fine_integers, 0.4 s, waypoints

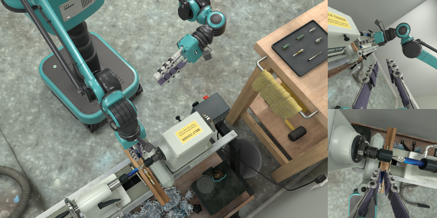R 785 -273 95, 25 -2 -97, -16 -99 -3, 10. L 679 -70 248, 0 -97 -26, -31 -24 92, 27. Camera 1027 -471 1198, -25 32 -91, 70 71 5
78479,-27277,9520,-31006,2556,-4032,1032,67936,-6956,24789,18120,-2921,2218,2713

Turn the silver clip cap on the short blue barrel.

72689,-19196,21463,-26946,1335,-6185,14,67915,-6952,24799,18127,-2920,2223,2712
